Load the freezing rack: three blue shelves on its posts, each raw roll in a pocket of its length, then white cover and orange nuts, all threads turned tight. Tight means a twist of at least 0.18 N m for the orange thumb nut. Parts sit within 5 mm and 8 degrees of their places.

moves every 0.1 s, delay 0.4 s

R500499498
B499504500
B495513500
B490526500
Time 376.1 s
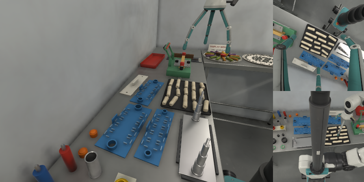C531 R577540409500600500460500408175t500404700i583548700m417548700e661447433

R500497494 B485540500
B482551500
B479558500
B477560500
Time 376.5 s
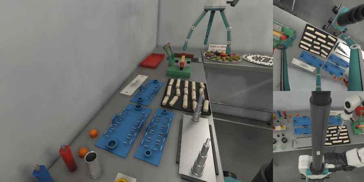C531 R577540407500600499460499408175t500404700i583548700m417548700e660447431

B477560500
B479556499
B481550499
B484541500
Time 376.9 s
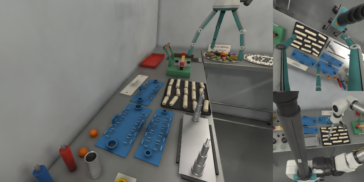C531 R575540383500600500460500408175t500404700i583548700m417548700e658446409

B489529500
B494516500
hold
hold
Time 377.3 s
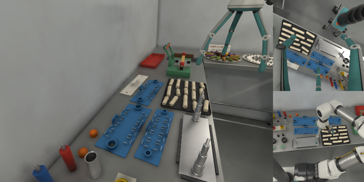C531 R574539358500600500460500408175t500404700i583548700m417548700e658447385

hold
hold
hold
hold
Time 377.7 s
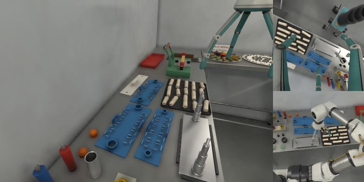C531 R574539352500600500460500408175t500404700i583548700m417548700e659448377

hold
hold
hold
hold
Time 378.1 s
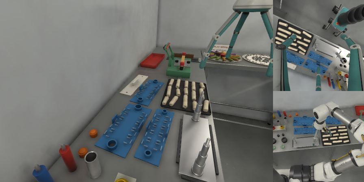C531 R575540354500600499460499408175t500404700i583548700m417548700e659448378

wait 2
R501498501500501501500
R502497504500502501500
R504496508500503502500
R505495512500504503500
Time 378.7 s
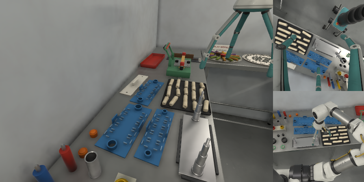C531 R574540353500600500460500408175t500404700i583548700m417548700e658447377

R506494515499505504500
R507493517499506505500
R509494520498507505500
R509495522498508506500e530520508
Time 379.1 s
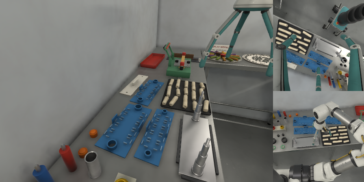C531 R575539354499600499459499409175t500404700i583548700m417548700e660448377

R510495523497508506500
R511497524497509507500
R512498524496509507500
R512501524496509508500
